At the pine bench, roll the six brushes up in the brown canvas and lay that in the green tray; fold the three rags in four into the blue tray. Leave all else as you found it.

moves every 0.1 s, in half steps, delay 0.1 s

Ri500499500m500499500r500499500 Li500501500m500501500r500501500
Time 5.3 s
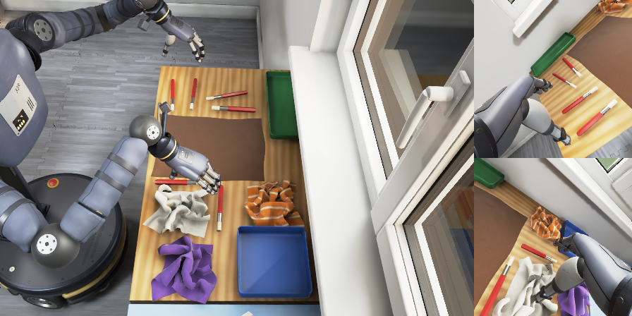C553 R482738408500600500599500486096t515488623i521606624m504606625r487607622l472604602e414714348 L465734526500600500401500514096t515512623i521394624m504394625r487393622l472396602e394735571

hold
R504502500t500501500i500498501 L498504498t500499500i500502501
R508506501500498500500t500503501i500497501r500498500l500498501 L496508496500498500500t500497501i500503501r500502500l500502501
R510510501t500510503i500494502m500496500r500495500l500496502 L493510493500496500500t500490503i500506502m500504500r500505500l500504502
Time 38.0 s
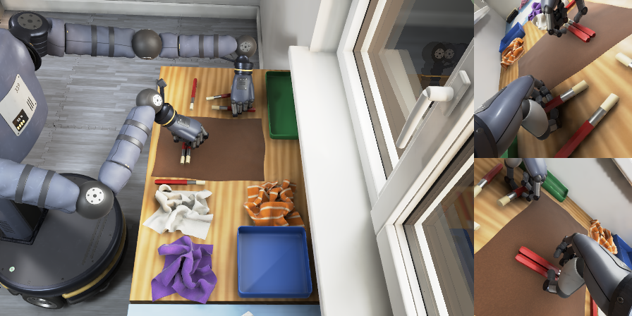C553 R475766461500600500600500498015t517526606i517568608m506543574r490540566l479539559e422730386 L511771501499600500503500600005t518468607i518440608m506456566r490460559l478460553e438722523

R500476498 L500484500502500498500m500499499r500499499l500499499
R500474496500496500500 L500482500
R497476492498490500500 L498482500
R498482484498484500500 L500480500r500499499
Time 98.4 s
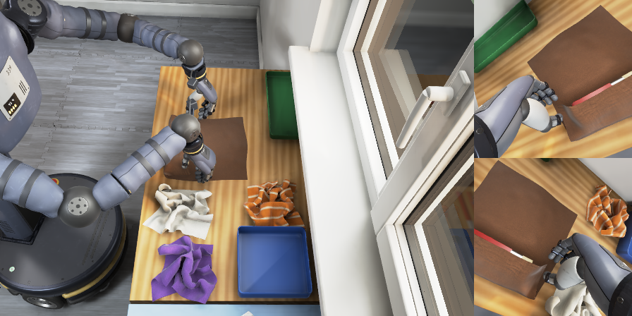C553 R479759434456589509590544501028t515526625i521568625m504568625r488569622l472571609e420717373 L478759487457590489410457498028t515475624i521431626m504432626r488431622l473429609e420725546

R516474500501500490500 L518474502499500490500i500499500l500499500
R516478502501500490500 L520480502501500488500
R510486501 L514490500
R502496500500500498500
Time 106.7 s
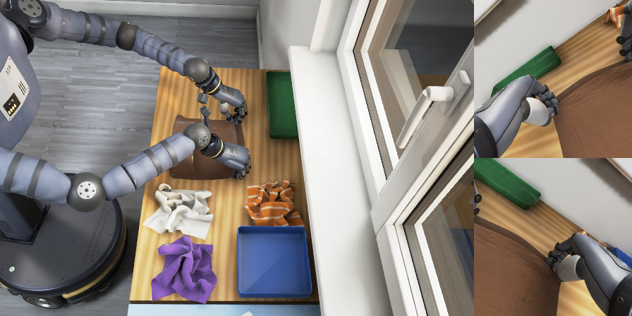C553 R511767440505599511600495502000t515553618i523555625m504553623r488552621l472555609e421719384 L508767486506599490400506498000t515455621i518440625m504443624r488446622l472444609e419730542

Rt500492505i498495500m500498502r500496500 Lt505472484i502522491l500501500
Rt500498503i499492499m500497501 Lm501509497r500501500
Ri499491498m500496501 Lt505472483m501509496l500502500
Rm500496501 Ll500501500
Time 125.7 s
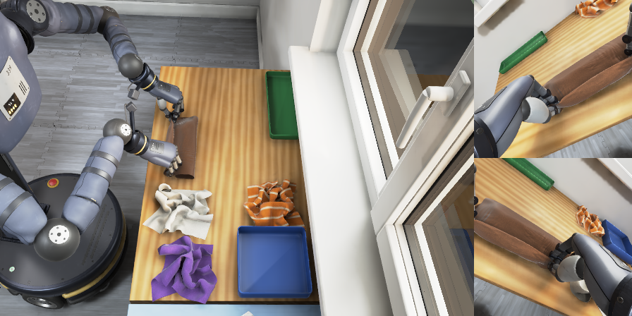C553 R460765439504599511600496501000t515548621i522558626m505556625r488550622l473553609e411721355 L459765485504599490400504498000t516458624i522448626m503453625r488453622l473451609e397731563

hold
hold
R500502498500500502500 L500500500500500502500
R498500498500500504500t504520489i498481492m500492496r500502500l500501500 L500500500500500504500t503470484i497519491m501507496r500499500l500499500
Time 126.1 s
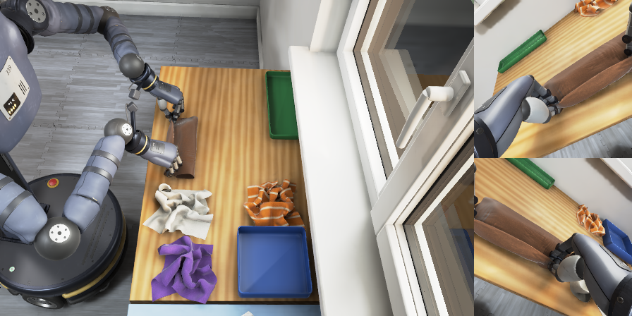C553 R460765439503599510600497501000t515548621i522558626m505556625r488550622l473553609e411721355 L459765485503599490400503498000t516458624i522448626m503453625r488453622l473451609e398731562

R498500500501500508500t501504498i499491497m499497499r500505500l499505500 L498498500501500506500t501489495i499505497m501497499r500493500l499495500
R498500500501500510500t500489502i499500499m499502500r500508500l500508500 L496498500499500510500t499500500i499500499m501494501l500495500
R496500500499500512500t500484503i499503499m500505500r500508500l500508500 L496498500499500512500t499511500i499489500m501487501r500490500l500487501
R496498500499500512500t501485503i499502499m500504500 L496498500499500512500t500508501i498496499m501493501r500495500l500494500
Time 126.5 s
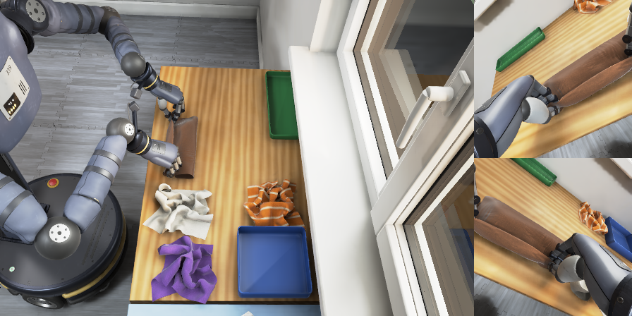C553 R459765439498599511600502501000t514545622i521558626m504557625r488555622l472557609e411720355 L458765485498599490400498498000t515457624i522446626m504449625r488448622l472447609e399731562

R496498500501500512500t500488502i500506500m500506501r500507500l500506500 L496498500501500510500t500513500i499490499m501487500r500492500l501493500e512492499
R496498498501498512500t500495500l500505500 L498498500501500510500t500504500i500498499m500496500r500496500l500496500
R496500498499498510500t500496500i500506500m500505500r500506500l500506500 L498498500499500512500t500507500i500494500m500494500r500491500l500492500
R496500500499500510500 L496498498499500512500t500503500r500494500
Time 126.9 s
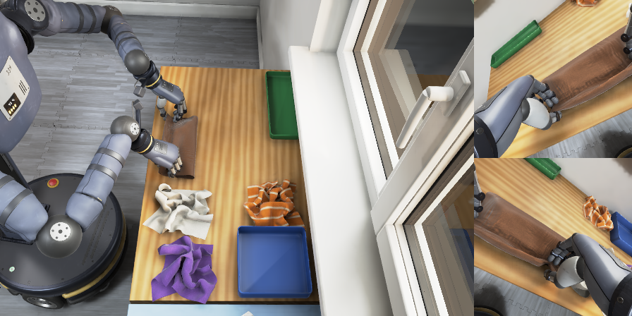C553 R458765439489599511599511502019t515529625i521562625m504563625r488563622l472565609e412719356 L457765486490599490401490498018t515469624i521437625m504436625r488439622l473438609e401729561

R494500501501500510500t500497500i500504500m500504500r500504500l500504500 L494498499501500508500t500505500i500495500m500496500r500494500l500494500
R492500499501500508500t500497500i500503500m500504500r500503500l500503500 L492500501501500506500m500497500r500497500l500496500
R490500499499500506500 L490500501499500506500t500503500i500497500m500497500r500497500l500497500
R490500499498500504500t500498500i500502500r500502500l500502500 L490500501499500506500t500502500l500498500
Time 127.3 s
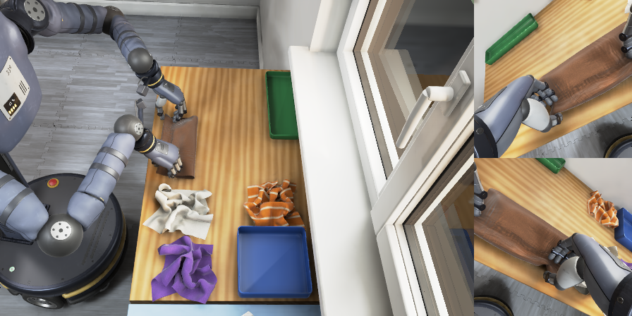C553 R456765438482598511598518502026t515526624i521567625m504568625r488568622l472570609e412719356 L456764486483598490402483498026t515474624i521433625m504433625r488432622l472431609e402729561

R488500501r500501500 L488502499
R486500500500500502500 L484502500500500502500
R482500498 L482500500
R480500500 L480498498
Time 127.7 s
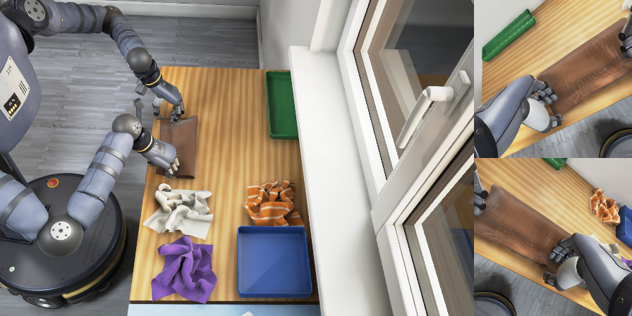C553 R454765438479597510598521502030t515525624i521569625m504569625r487570622l472572609e412719356 L453765486480597489402480498029t515475624i521431625m504431626r488430622l472429609e402729561

R480502500 L480500498
R480500500e497498492 L480500500
R480500498e497496492 L480500500
R480500498 L480500500
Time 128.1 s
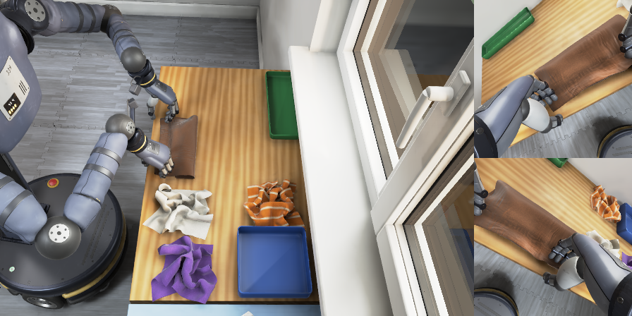C553 R449765438479597510598521502030t515525624i521569625m504569625r487570622l472572609e411720355 L449765485480597489402480498029t515475624i521431625m504431626r488430622l472429609e400729562

R480500500 L480500500
R480500500 L480500500
R480500500 L480500498
R480496500t500499500i500501500m500501500r500501500l500501500 L480498498t500501500i500499500m500499500r500499500l500499500
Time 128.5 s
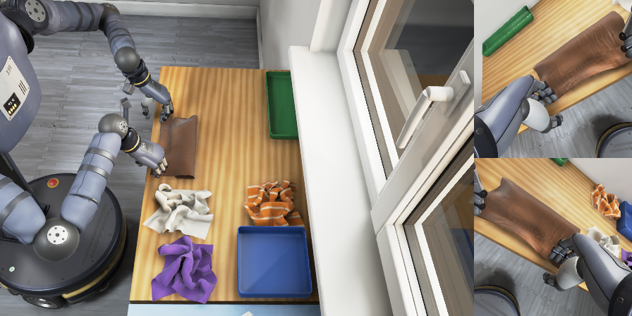C553 R445765438479597510598521502030t515525624i521569625m504569625r487570622l472572609e410720354 L444765485480597489402480498029t515475624i521431625m504431626r488430622l472429609e398728564

R484492500 L484492500500500498500
R486488500500500498500t500498500i500501500m500502500r500502500l500502500 L488488501t500502500i500498500m500498500r500498500l500498500
R488484499500500496500r500501500l500501500 L488484501502500498500
R490484499502500496500i500501500r500501500l500501500 L490484499502500496500
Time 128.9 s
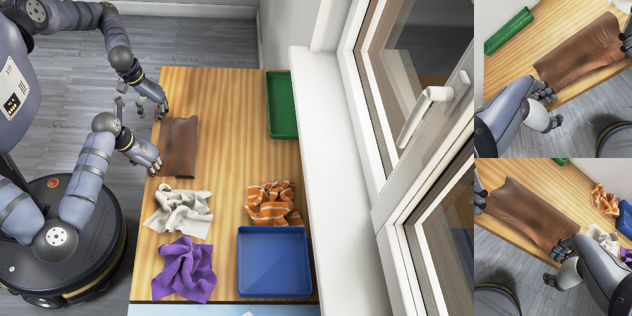C553 R441763438480597510598520502032t515524624i521570625m504570625r487571622l472573609e410720353 L441763485481598489402481498031t515476624i521430625m504430626r488429622l472428609e397728565

R494486499 L492486499
R496490498500500498500 L494490501500500498500
R498496500
hold
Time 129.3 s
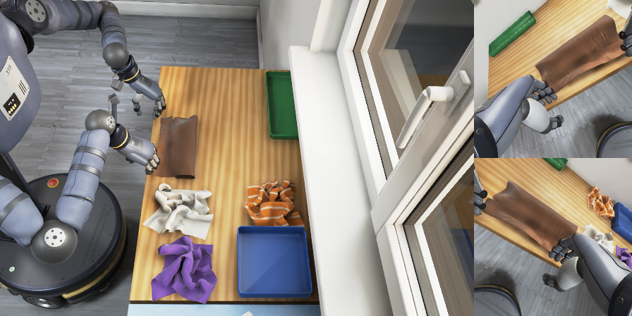C553 R439760438482598511598518502033t515523624i521571625m504571625r487572622l472574609e410719353 L439760485483598490401483498033t515477624i521429625m504429626r488428622l472427609e397727565

hold
hold
R506500501498500500500 L506500497
R512500501498500498500 L513502494502502498500
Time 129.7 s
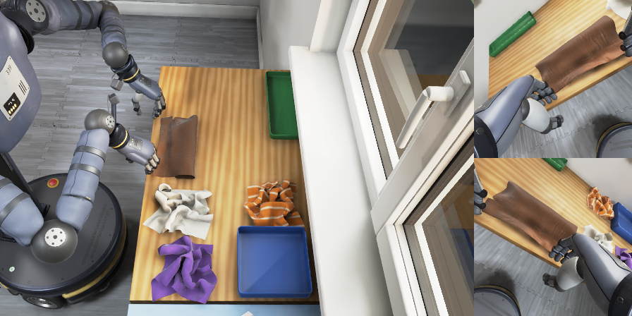C553 R440760438482598510598517502033t515523624i521571625m504571625r487572622l472574609e410719353 L439760485483598490401483498033t515477624i521429625m504429626r488428622l472427609e397727565

R520502502496500496500 L519504494506502497500
R524504501494500497500 L523504491506502497500
R524506501494500497500 L525504491504500498500
R518508502496500496500 L522506496504500498500
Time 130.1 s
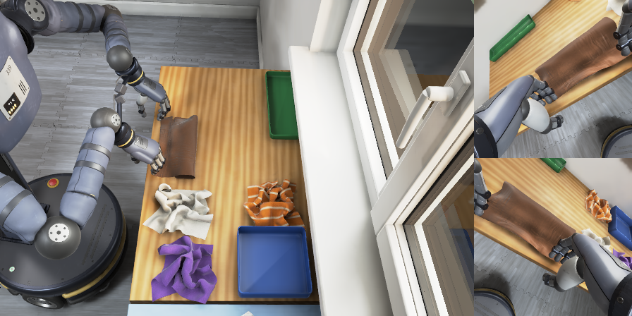C553 R444761438484599507599515501034t515523624i521571625m504571625r487572622l472574609e412719355 L444761484485599493401485499033t515477624i521429625m504429626r488428622l472427609e400729562

R512510501 L512510497
R506510501 L504512500
R502512500 L502512500
R500512500 L502512500
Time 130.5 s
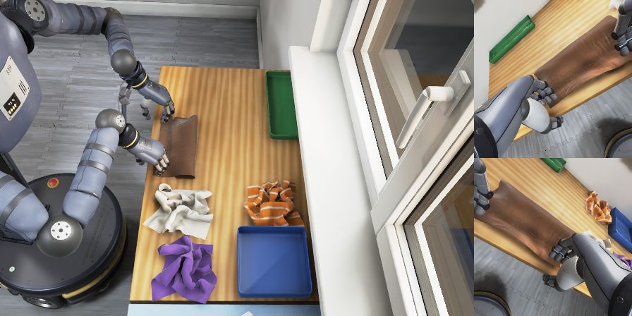C553 R447763439486599505599514501034t515523624i521571625m504571625r487572622l472574609e412719356 L446763483486599494401485499033t515477624i521429625m504429626r488428622l472427609e401730560

R500512500 L500512500
R498510500e502498498 L498510500
R492506501 L494506501
R488502499 L488504499
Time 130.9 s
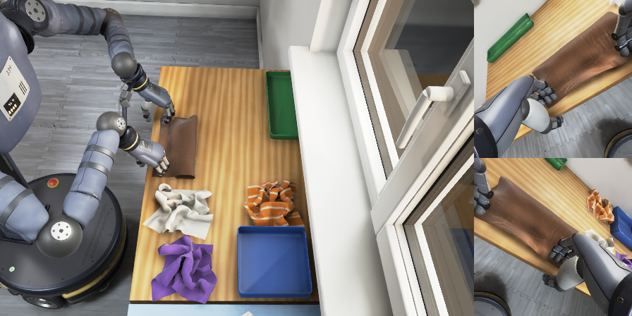C553 R447766439486599505599514501033t515523624i521571625m504571625r487572622l472574609e412720356 L446765483486599494401486499033t515477624i521429625m504429625r488428622l472427609e400731560

R486502500 L484504500
R486502500 L484502500
R484502500 L484502500
R484502500m500501501 L482502500m499499500
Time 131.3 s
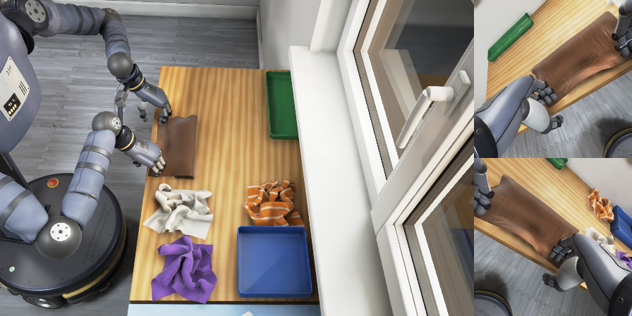C553 R444766439486599505599514501033t515523624i521571625m504571625r487572622l472574609e412720356 L443765483486599494401486499033t515477624i521429625m504429625r488428622l472427609e399732561

R486502500 L482502500
R484502500 L484502500m500499500
R484502500 L486502500m500499501e498494504
R486500498 L486500500m500499501
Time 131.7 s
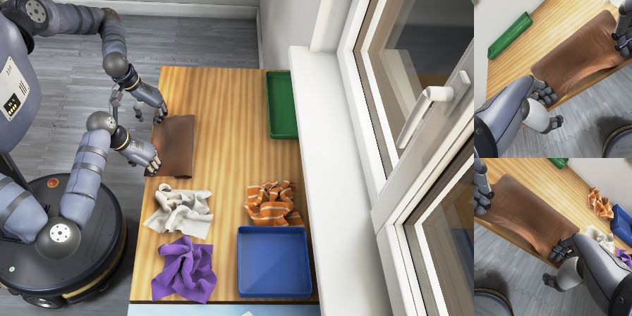C553 R440765439486599505599514501034t515523624i521571625m504571625r487572622l472574609e411721355 L440766483486599494401486499034t515477624i521429625m504429625r488428622l472427609e398732562

R490494499m501500501 L490494499
R494488499 L492488501
R496482500 L496482500
R498480500m500500499 L498480500m500501500
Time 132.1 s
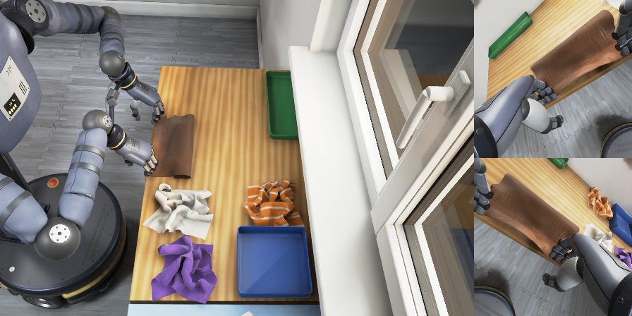C553 R438764438486599505599514501034t515523624i521571625m505572626r487572622l472574609e411721355 L437764483486599494401486499034t515477624i521429625m504428626r488428622l472427609e398731562

R498484500m499500499 L498484500
R498490500 L498490500
R500494500
R500498500 L500498498
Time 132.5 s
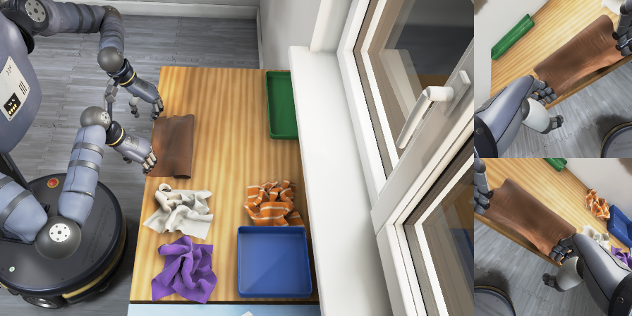C553 R438761438486599505599514501034t515523624i521571625m504572625r487572622l472574609e411720355 L437761483486599494401486499034t515477624i521429625m504429626r488428622l472427609e399730562

hold
hold
R508500499i500501500 L506498501
R516498498r500499500l500499500 L516498500m500501499r500501500l500501500
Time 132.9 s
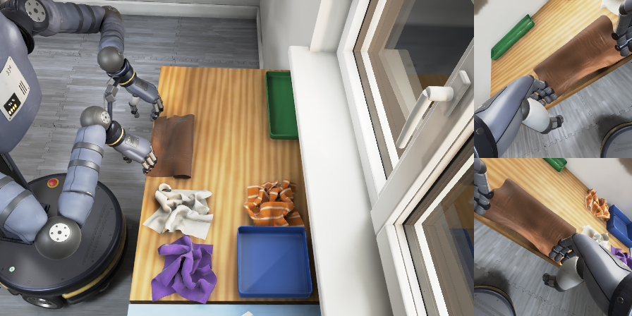C553 R438761438486599505599514501034t515523624i521571625m504572625r487572622l472574609e412719355 L437761483486599494401485499034t515477624i521429625m504429626r488428622l472427609e400730562

R526496497500498500500t501505500i500498500m500499500 L526498501t501495499i500502499m500502499
R532496497t500502500m500498500r500498500l500498500 L532496500t500498500i500502500m500502500r500502500
R536496494t501506499 L534494500t501495499i500502500m500501500
R536496496t500499500i500498500m500498500r500498500 L534496500502500500500t500500501m500501501l500501500
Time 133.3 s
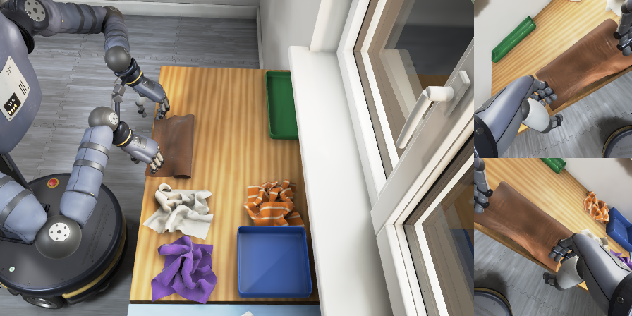C553 R444760438485599505599514502030t515526624i521570625m504570625r487570622l472572609e412718355 L443760483485599494401485499029t515475624i521431625m504430625r488430622l472428609e401730561

R534496496t500503500i500499500m500499500r500499500e506486499 L534496502t500497500m500501500r500501500
R534496496t500499500i500498500m500498500r500499500l500499500 L534496502t501492498i500503499m500503499r500501500l501502500
R534496494498500500500t500503500r500499500 L534496500t500499500i500501500m500501500r500501500
R532498497t500499500l500498500 L530498501t500496499i500503500m500502500
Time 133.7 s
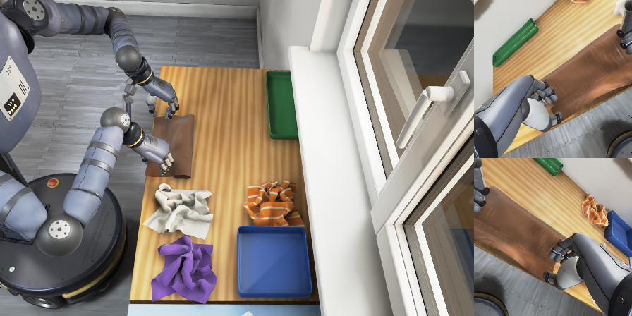C553 R452759437485599505599515502026t515527624i521568625m504568625r487569622l472571609e413716355 L451759484485599495401485499022t516469623i521433624m504432625r488431622l472429609e404729559

R524502497500500502500t500503500 L522502502t499503501i500498501m500499500
R514508498t500498500 L514508500500498502500t500504501m501500500r500501500
R506512499 L506514499i500499500
R504514500500500502500 L504516500500500502500
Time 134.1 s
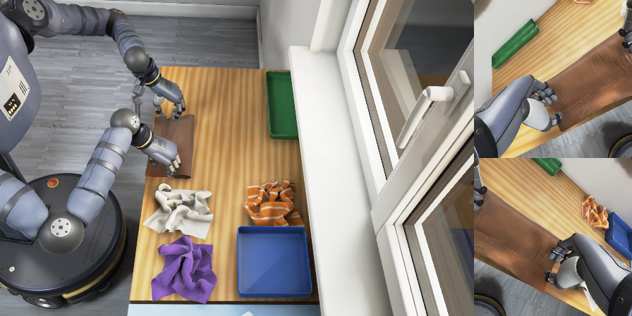C553 R456760436484599505599516502025t515528624i521567625m504568625r487568622l472570609e414715356 L455760484484599495401484498025t515472624i521432625m504432625r488432622l473430609e406729558

R504516500 L502516500t500501500i500501500
R502516502500500502500i500501500 L502514500500500502500m499500500
R502514502500500502500t500504500i500498500m500499500r500495500l501495500 L504514500
R506514499500500502500t500499500i500501500m501500500r500499500l501499500 L506514499498500502500
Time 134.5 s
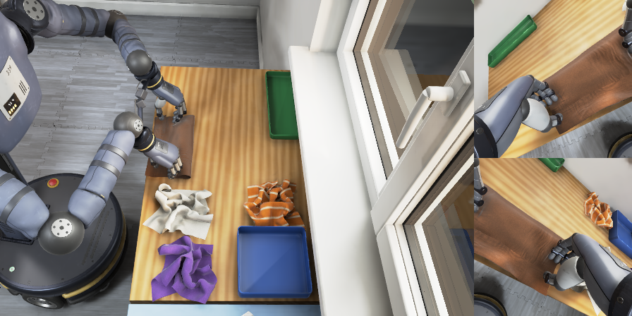C553 R457764436483598505598517502027t515526624i521568625m504568625r487568622l472570609e414717357 L456764484483598495401483498026t515474624i521433625m504432625r488432622l473430609e405730557

R510510499500500502500t500503500i500498500m500499500r500495500l500496500 L508510501
R512504501t500499500i500501500r500502500l500503500 L512504501500500502500
R516502500 L516502500
R518500500 L518502500
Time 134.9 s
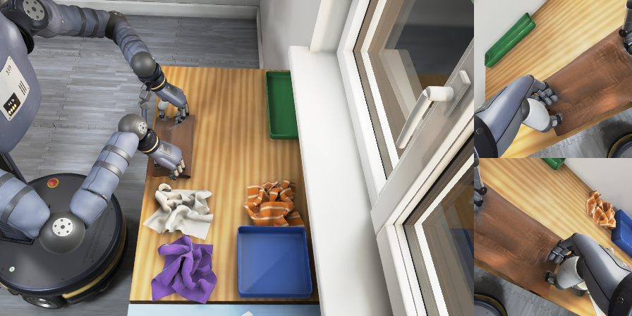C553 R459765436481598505598519502024t515528624i521566625m504567625r487565622l472568609e414718358 L458765484482598495402481498026t515474624i521433625m504433625r488432622l473430609e406731557

R518500500i501502501m500501500 L518500500
R516500500 L518500500
R518500500 L518500500
R518500500 L518500500i501498500
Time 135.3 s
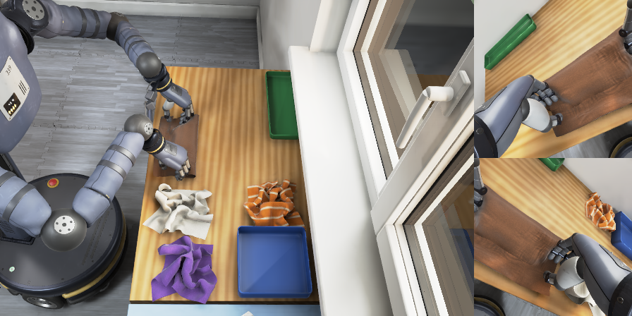C553 R463765436481598505598519502025t515527624i521567625m504567625r487567622l473570609e414717359 L462765484482598495402481498026t515474624i521434625m504433625r488432622l473430609e407731555

R518500500 L518500500m501499501
R518500500 L518500500i501498501
R518500502i499502500 L518500500
R518500502 L518500500
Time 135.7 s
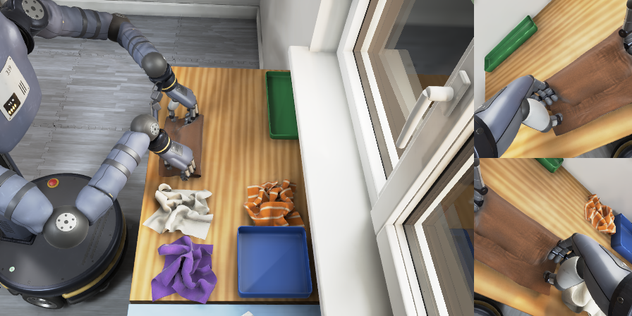C553 R467765436481598505598519502025t515527624i522567625m504567625r487567622l473570609e415717360 L466765484482598495402481498026t515474624i522432625m505433626r488432622l473430609e409731554

R514500500 L514502500i500499500
R510500499e504492502 L510502501m499500500
hold
Li499498500
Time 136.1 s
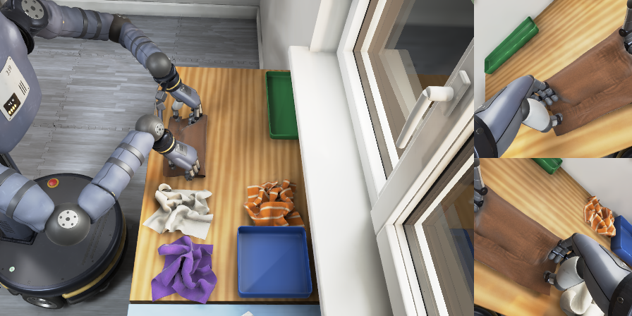C553 R470765436482598505598518502026t515527624i521568625m504567625r487567622l473570609e416716362 L469765484482598495402482498026t515474624i522433625m504433625r488432622l473430609e410731553

R500502500 Lm500499500
hold
hold
Rt500499500i501501501r500501500
R498502500500500496500 L500502500500500496500
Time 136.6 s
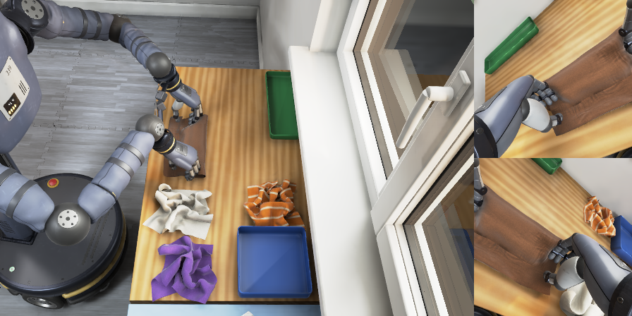C553 R470765436482598505598518502026t515527624i521568625m504567625r487567622l473570609e416716362 L469765484482598495402482498026t515474624i521432625m504433625r488432622l473430609e410731553

R498504500499500490500l500501500 L498502500501500490500t500501500m500498500r500499500
R496506500500500484500 L496504498500500484500
R494506499502500478500t500499500i500503500m500501500r500501500 L496506498500500480500
R494506499500500478500 L494504501500500480500i501498500
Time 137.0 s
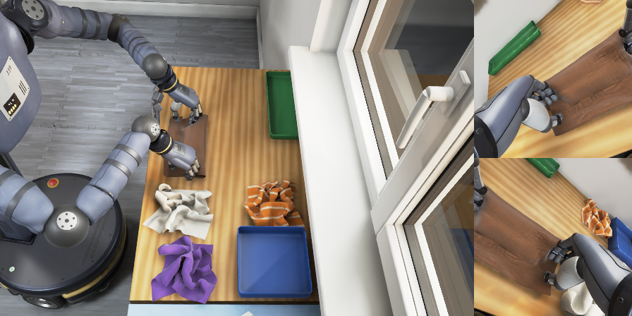C553 R470766436489599505599511502026t515526624i521567626m504567625r487568622l473570609e415717360 L469766484489599495401489498028t515474624i520432625m504432625r488432622l473430609e408732554

R494506501500502482500t500497500i500505500m500502500r500502500l500502500 L494506501500500482500t500501500i501497500m500497500r500499500l500498500e484498516
Rm500502500 L498504500499500488500
R496504500t500496500i500507500m500504500r500503500l500504500 L498504500500500496500t500503500i500496501m499495501r500497500l500497500
R496504498500500500500r500503500 L498502498t500504500i500496501
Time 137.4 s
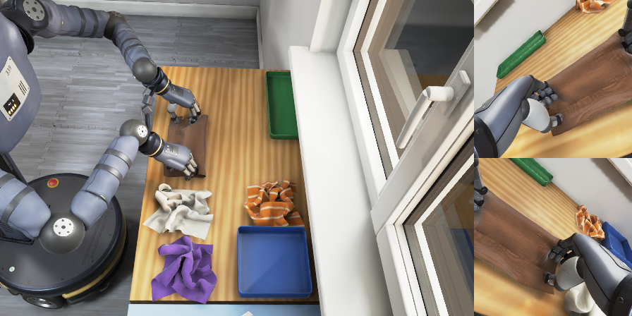C553 R469766436502600505600498501030t515525624i521570625m504569625r487570622l472572609e413719358 L468766484502600495400502498030t515475624i521430625m504430625r488431622l473428609e405732557

R496502498t500494501i500508500m500505500r500504500l500504500 L496502498t500507501i500494501m499494501r500496500l500496500
R496502500t500493501m500504500l500503500 L496504500500500500500t500506500i501494500
R496502500t500491501i500507500m500505500r500504500l500504500 L496504500t500507500i501493500m500494500r500496500l500496500
R496504498t500491500m500503500l500503500 L496504500t500508500i501493500m500494500l500497500
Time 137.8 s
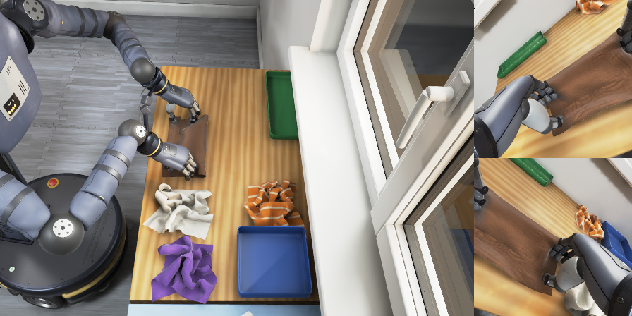C553 R468766436502600505600498501039t515521624i521576625m504574625r487574622l472576609e413719358 L467766484503600495400503498038t515478624i521427626m503426625r488427622l473424609e404732557

R496504498t501490500i500506500m500503500r500504500l500504500 L496504500t500509500i500492499m500493500r500496500l500496500
R494504499t500491500m500502500r500503500l500503500 L496502500t500508500
R494504499t500490500i500506500m500504500r500505500l500505500 L496502498t500510500i500491499m500494500r500496500l500496500
R494504499t500492500i500505500l500503500 L496504498t500508500i500493500r500497500
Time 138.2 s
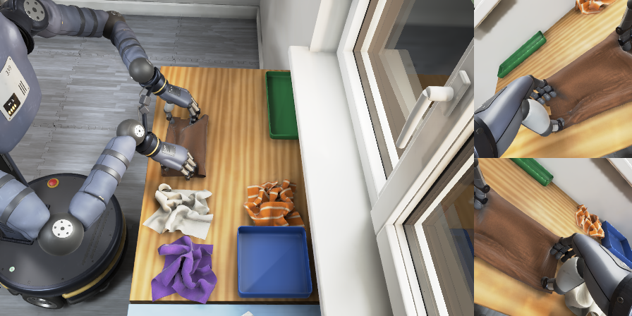C553 R467766436502600505600498501051t516514624i521581625m504578625r487578622l472581609e413719357 L466766484503600495400503498050t515485624i521421625m504420625r488423622l473420609e404732558

Rt500491500i500506500m500504501r500505500l500504500 L496504500t500508500i500493500m501494500r500495500l500496500
R496504498m500503501r500503500 L496502500i500495501m501496501
R494504501t499493499i500506499m500505500r500504500l500504500 L496502500t500507500i500494501m501495501r500496500l500496500
R496504500m500505500 L496502500t500501500
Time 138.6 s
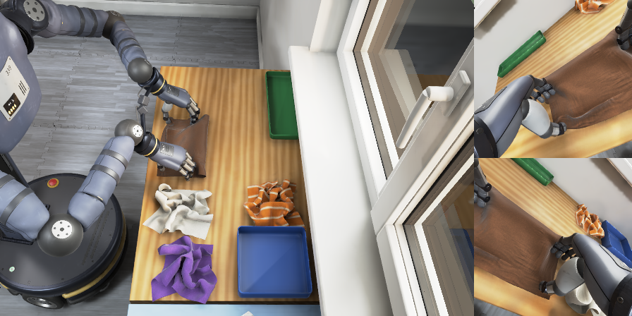C553 R466766436502600505600498501064t516505624i521586625m504582626r487584622l472585609e412720357 L465766484503600495400503498065t515493624i521414625m504414625r488418622l472416609e403732558

R496504498t499496500i500506500m500507500r500504500l500504500 L496502500500500502500t500499500i500495499m500496500r500496500
R494502499t500497500 L496504500t500497500i500497499l500498500
Rt500496500i500506500m500508500r500504500l500504499 L496504500t500500501i500496499m499496500r500496500l501498500
R496502500t500501500 L496502500t500501500l500498499
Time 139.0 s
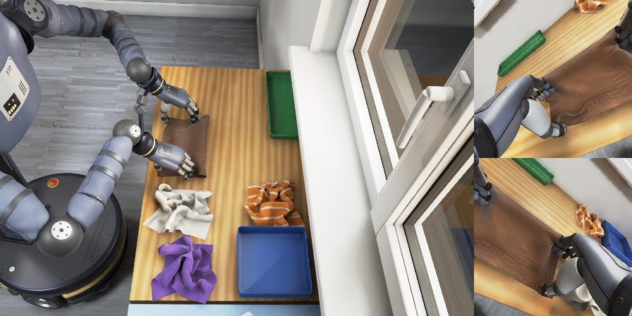C553 R464766436502600505600498501075t515501624i521592625m504588625r487588622l472590609e412720357 L464766484502600495400502498070t515494624i521409625m505410625r488414622l472412609e403732558

R496502500500500502500t500503501 L496502500t500501500i500500501m499499500l500498499
Rt500506501i500497501m500499500r500496500l501496501 Li500502501
Rt500511501i500493501m500495500 Li500504501m500502501
R500502500t501515500i500489501m500493500 Li500503500
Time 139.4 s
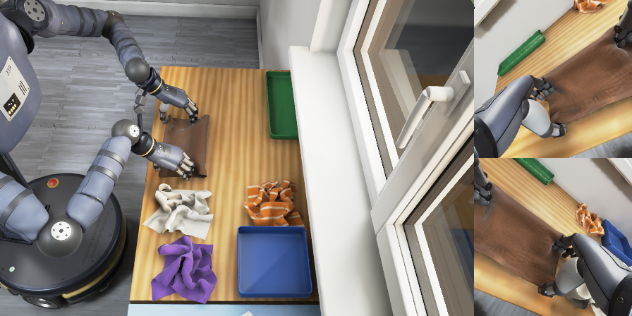C553 R464766436502600505600498501076t515503625i521595625m504593625r487589622l472591608e412720356 L463766484502600495400502498073t515495624i521408625m504407625r487411622l473413610e403732558

Rt501517499i500489500m500493500l500499500 Lm500503501
Rt501511499m500494500r500497500l500497500 Lm499504500
Rt500510498i500491499m500492500r500493500l500493500
Rt500508498i500491499m500491499r500490500l500491500 Lm500504500
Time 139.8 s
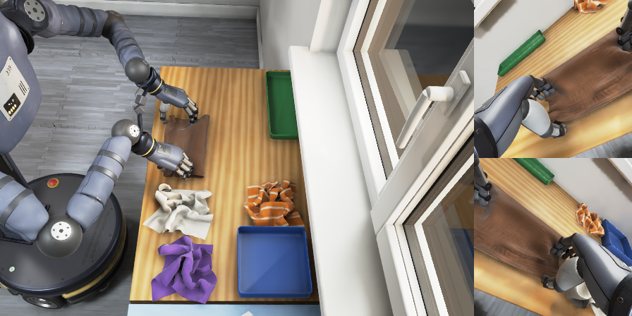C553 R464766436501600505600498501050t516520624i521583626m504585625r487585622l473587609e412720356 L463766484503600495400502498070t515495624i521411625m504408625r487411622l473413610e403732558

Rt500506499i500492499m500492500r500491500l500492500
Rt500502500i500495500m500494500r500492500l500493500 Lm500503500
Rt500498501m500496501r500494500l500494500
Rr500495500l500495500 Lm500503500
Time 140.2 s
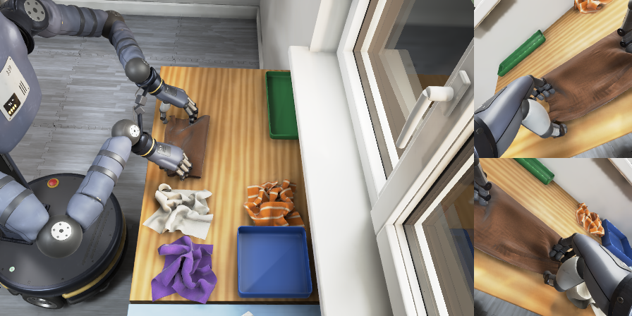C553 R464767436501600505600499501034t516527623i521574625m504576624r487574622l473576609e412720356 L463766484503600495400502498069t515495624i521411625m504410625r487411622l473413610e403732558

Rt499497501m500498501r500496500l500496500 Lm500503501
Ri500499500m500498500l500497500
Rr500498500
Rl500498500
